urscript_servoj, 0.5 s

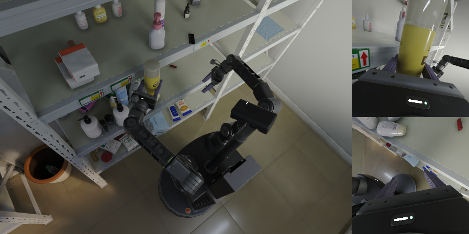R joints 16 -16 6 111 9 75 122, 397 -240 1190, 21 41 -89, 71 -69 -15, 88. L joints 13 -27 3 110 70 66 94, 433 142 1475, 58 -81 0, -81 -58 0, 65. Torso joints 594. Camera -88 498 2312, 32 -35 -88, -59 -80 10
servoj([0.2854, -0.2869, 0.1017, 1.9351, 0.1559, 1.3005, 2.1212]) # right
rq_move(52) # right
servoj([0.2200, -0.4663, 0.0473, 1.9131, 1.2199, 1.1578, 1.6324]) # left
rq_move(105) # left
set_torso([0.594])

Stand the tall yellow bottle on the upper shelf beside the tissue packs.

servoj([0.2855, -0.2874, 0.1014, 1.9359, 0.1560, 1.2998, 2.1207]) # right
servoj([0.3639, -0.5313, 0.1525, 1.6463, 1.0562, 1.0079, 1.9969]) # left
rq_move(133) # left
